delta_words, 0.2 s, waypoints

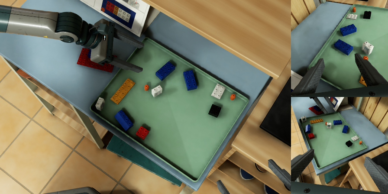R 232 896 122, -28 65 71, 93 0 36, 128. L -41 1059 529, 74 67 -3, -5 0 -100, 78. Camera 1140, -2 94 35, 100 2 0

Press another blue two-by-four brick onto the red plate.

R right 0 L right 63 up 1 near 20 ccw 6
